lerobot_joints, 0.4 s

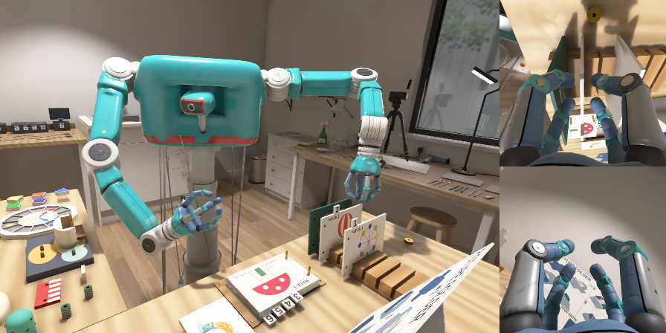R joints 42 12 -86 48 -130 -80 -93, 453 15 189, 32 70 64, 84 -52 14, 30, tips 0 -22 123, 21 0 123, 0 21 123, -21 0 123. L joints 43 92 -66 108 89 -54 -84, 391 468 163, 15 -10 -98, 36 93 -4, 30, tips 0 22 123, 21 0 123, 0 -22 123, -22 0 123. Torso joints 558. Base. Camera 1086 -28 477, -94 20 -29, 19 98 5
{"right_j1.pos": 42.2, "right_j2.pos": 12.3, "right_j3.pos": -86.2, "right_j4.pos": 47.9, "right_j5.pos": -130.1, "right_j6.pos": -79.7, "right_j7.pos": -92.9, "right_grip.pos": 23, "right_thumb_x.pos": 0.0, "right_thumb_y.pos": -21.6, "right_thumb_z.pos": 123.2, "right_index_x.pos": 21.4, "right_index_y.pos": 0.0, "right_index_z.pos": 123.1, "right_middle_x.pos": 0.0, "right_middle_y.pos": 21.4, "right_middle_z.pos": 122.7, "right_ring_x.pos": -21.5, "right_ring_y.pos": 0.0, "right_ring_z.pos": 123.0, "left_j1.pos": 42.8, "left_j2.pos": 92.2, "left_j3.pos": -66.0, "left_j4.pos": 108.3, "left_j5.pos": 88.9, "left_j6.pos": -53.5, "left_j7.pos": -83.7, "left_grip.pos": 24, "left_thumb_x.pos": 0.0, "left_thumb_y.pos": 21.6, "left_thumb_z.pos": 122.9, "left_index_x.pos": 21.3, "left_index_y.pos": 0.0, "left_index_z.pos": 123.1, "left_middle_x.pos": 0.0, "left_middle_y.pos": -22.0, "left_middle_z.pos": 123.1, "left_ring_x.pos": -22.0, "left_ring_y.pos": 0.0, "left_ring_z.pos": 123.5, "t1.pos": 557.8, "forward.pos": 0.0, "left.pos": 0.0, "turn_left.pos": 0.0}

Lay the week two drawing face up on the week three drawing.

{"right_j1.pos": 42.2, "right_j2.pos": 12.3, "right_j3.pos": -86.2, "right_j4.pos": 47.9, "right_j5.pos": -130.1, "right_j6.pos": -79.7, "right_j7.pos": -92.9, "right_grip.pos": 23, "right_thumb_x.pos": 0.0, "right_thumb_y.pos": -21.4, "right_thumb_z.pos": 122.7, "right_index_x.pos": 21.5, "right_index_y.pos": 0.0, "right_index_z.pos": 123.0, "right_middle_x.pos": 0.0, "right_middle_y.pos": 21.5, "right_middle_z.pos": 122.6, "right_ring_x.pos": -21.6, "right_ring_y.pos": 0.0, "right_ring_z.pos": 123.0, "left_j1.pos": 42.7, "left_j2.pos": 91.7, "left_j3.pos": -66.1, "left_j4.pos": 107.9, "left_j5.pos": 88.6, "left_j6.pos": -53.4, "left_j7.pos": -83.6, "left_grip.pos": 23, "left_thumb_x.pos": 0.0, "left_thumb_y.pos": 20.6, "left_thumb_z.pos": 122.9, "left_index_x.pos": 19.4, "left_index_y.pos": 0.0, "left_index_z.pos": 122.6, "left_middle_x.pos": 0.0, "left_middle_y.pos": -20.0, "left_middle_z.pos": 122.6, "left_ring_x.pos": -19.5, "left_ring_y.pos": 0.0, "left_ring_z.pos": 123.0, "t1.pos": 557.9, "forward.pos": 0.0, "left.pos": 0.0, "turn_left.pos": 0.0}
